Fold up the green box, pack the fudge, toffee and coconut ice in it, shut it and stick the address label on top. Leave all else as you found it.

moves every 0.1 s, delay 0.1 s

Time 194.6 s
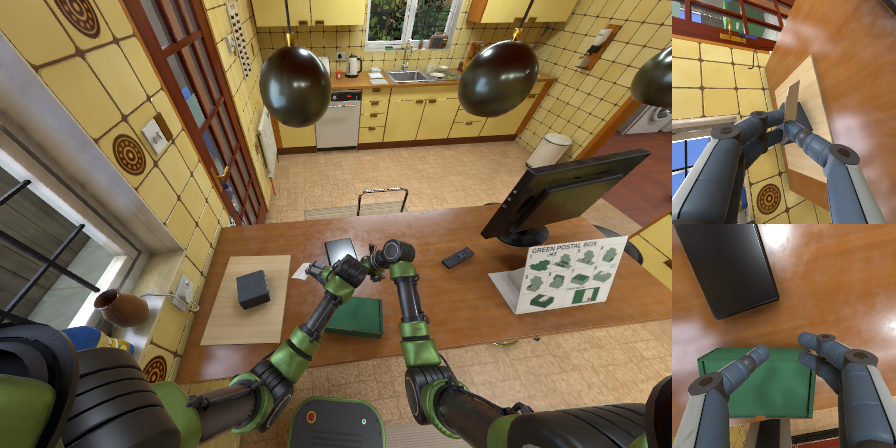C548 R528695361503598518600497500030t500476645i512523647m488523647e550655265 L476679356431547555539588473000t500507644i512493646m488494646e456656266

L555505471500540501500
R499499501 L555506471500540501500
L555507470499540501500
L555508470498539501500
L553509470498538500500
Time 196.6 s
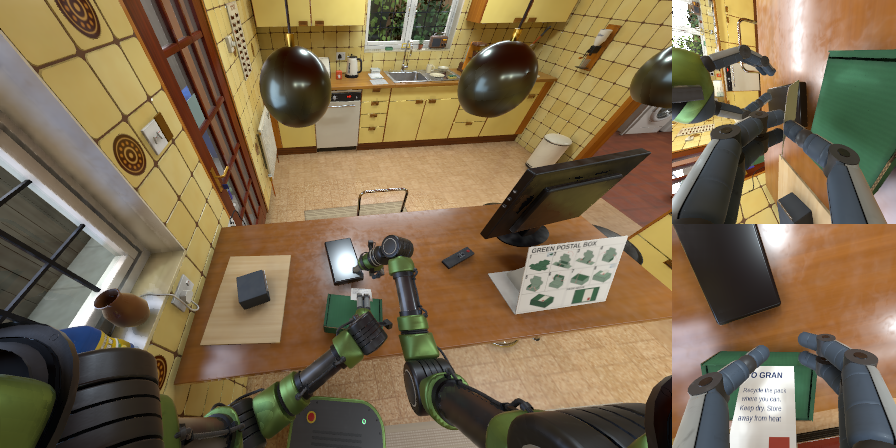C548 R527694364503598518600497500030t500476645i512523647m488523647e549654269 L519688334508550586496586450000t500507644i512493646m488494646e444659248

L499513487
L499513489500499500500
L499512493
L499511496
L500510498
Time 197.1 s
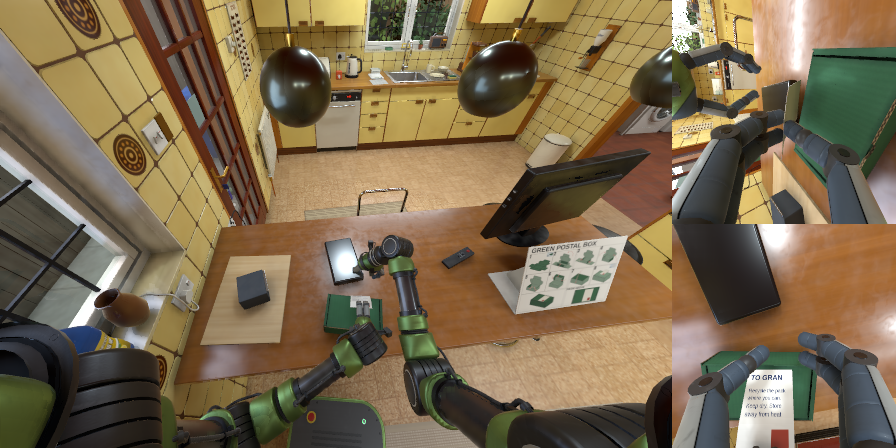C548 R527694364503598518600497500030t500476645i512523647m488523647e549654269 L518694330507550586496586450000t500507644i512493646m488494646e441659247

L500508499
L500505499
R496504492498500500500 L499506496
R490512479496501500500 L498512491
R483521466493501500500 L497518486
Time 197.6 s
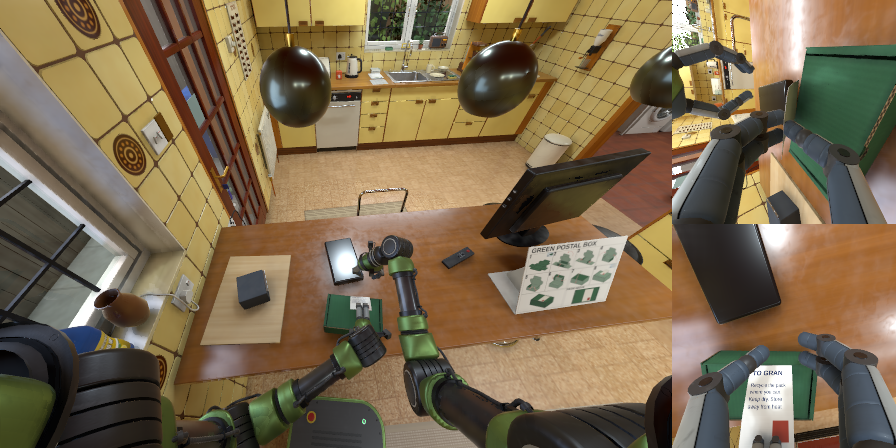C548 R527695363503599517600497500030t500476645i512523647m488523647e549654269 L518697329507550586496586450000t500507644i512493646m488494646e441659247

R479527457492501501500 L497522483
R480531457491501501500 L497525483
R485533462491501501500 L498527486
R491530473492501501500 L498523490
R496524484
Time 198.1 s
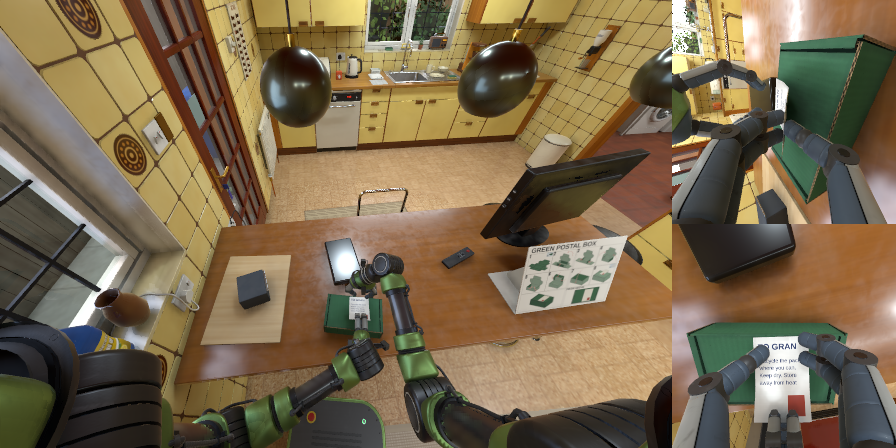C547 R520707348503600505600498499030t500475645i512523647m488523647e549657260 L517707324507550586496586450000t500507644i512493646m488494646e438659246

R498516493 L499506497
R500511497
R500508499 L500500499t500498500i500503499m500503499
R500506499 L500498500t500501500i500501500m500501500
R500506499 L500496501t500501500i500498500m500499500
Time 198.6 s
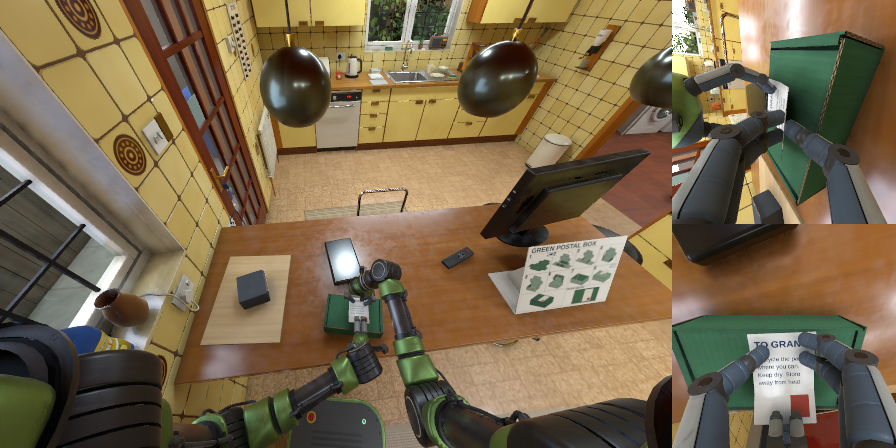C547 R519712345502600502600498498030t500476645i512523646m488523647e549657258 L517709323507550586496586450000t500507645i512493646m488494647e437659245

Rt500500501 L500495503t500503500i500497500m500497500
Rt500501501i500498500m500498500 L500495502t500504500i500495500m500496500
Rt500504499i500496499m500495499 L499496499t500509500i500491500m500490500
Rt500507498i500493498m500493498 L499498496t500510500i500493501
R501506499i500494499m500495499 L499500495t500510501i500494501
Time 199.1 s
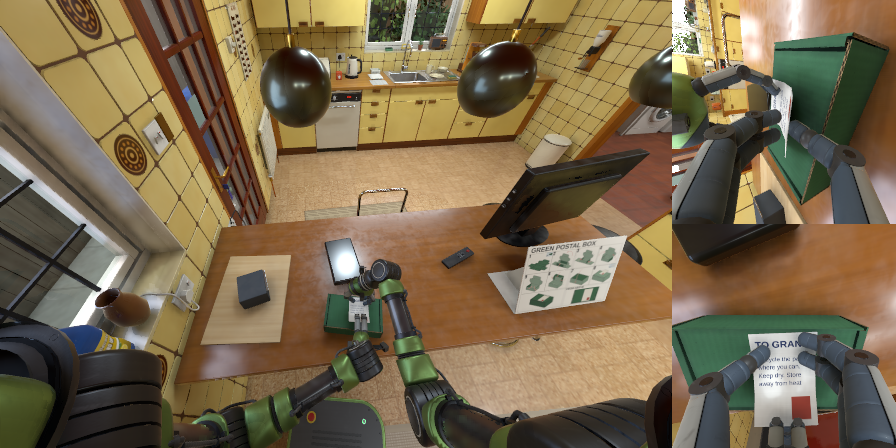C547 R519712346501600502600499499027t500477645i512522646m488521646e549657259 L517708324507550586496586450010t500514645i512487646m488488647e438659246

Rt500504500i500497500m500498500 L499501494t500506500
Rt500500501i500500501m500501501 L499500493t500504500
Ri500501501m500503501 L499501492t500501500
Rt500497501i500502501 L499501491
Ri500503501m500504501 L499500491t500498499
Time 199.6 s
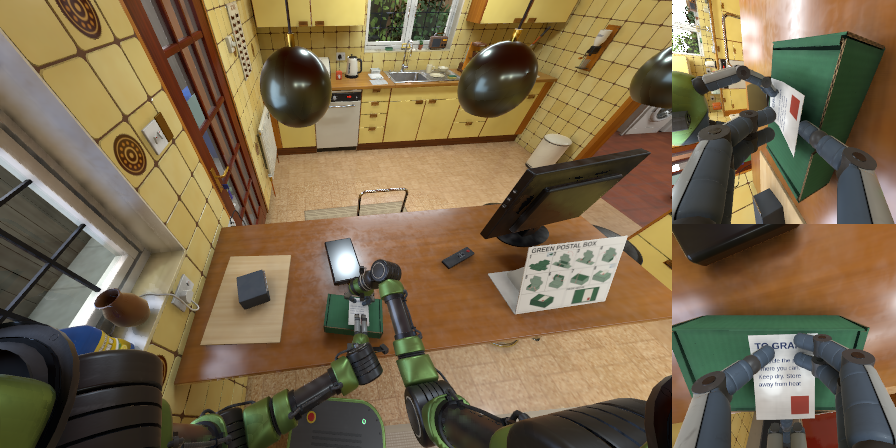C547 R519713345501600502600499498019t500481643i512519645m488518645e549657258 L517708322507550586496587450023t500523646i512483647m488483647e437659245

Rt500496502 L499500490
L499499489t500497499
Rm500504501 L499499487t500497499
Ri500503501 L499499485t500497499
L498499484t500498500
